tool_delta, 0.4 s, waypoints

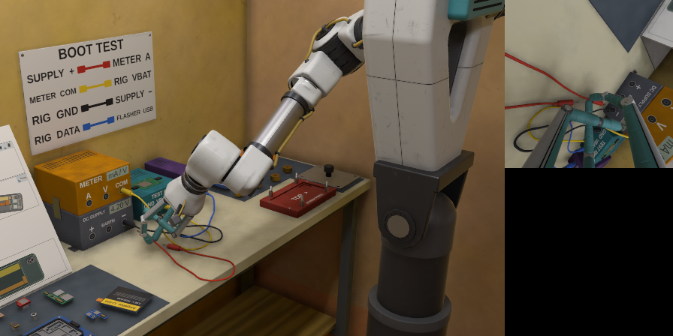R -208 622 1190, -48 80 36, -64 -60 48, 33, tips 0 53 154, 6 4 200, -6 4 199. Base. Camera 646, 0 36 93, 100 -1 0

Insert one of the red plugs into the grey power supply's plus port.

R500504496500500500512t500499499i477497491m523498491 B500500500
